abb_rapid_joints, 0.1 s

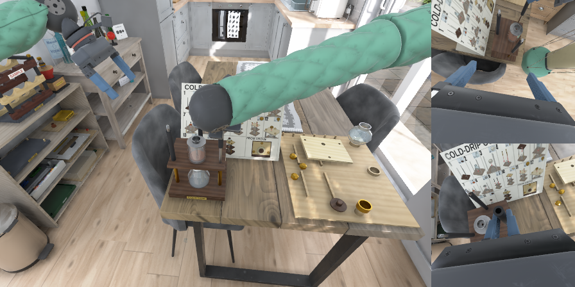R joints 108 34 -107 136 55 -95 118, 630 -68 292, 69 -17 -71, -25 -97 0, 15. L joints 90 55 -76 105 118 -82 -49, 738 205 378, -11 -52 -85, -98 19 1, 110. Torso joints 645. Base. Camera 148 -6 652, 75 -7 -66, -9 -100 0
T_ROB_R: MoveAbsJ [108.5,34.1,-107.0,136.5,54.9,-94.8,117.8], vmax, fine, tool0;
T_ROB_R: g_MoveTo 15.0;
T_ROB_L: MoveAbsJ [90.0,54.7,-76.1,105.0,117.8,-82.3,-49.0], vmax, fine, tool0;
T_ROB_L: g_MoveTo 110.0;
Set_torso [644.8];
Set_base [0.0,0.0,0.0];

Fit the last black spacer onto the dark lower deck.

T_ROB_R: MoveAbsJ [105.6,33.3,-110.0,136.6,50.3,-94.4,120.0], vmax, fine, tool0;
T_ROB_R: g_MoveTo 9.8;
T_ROB_L: MoveAbsJ [90.1,54.8,-76.0,105.2,117.8,-82.3,-48.9], vmax, fine, tool0;
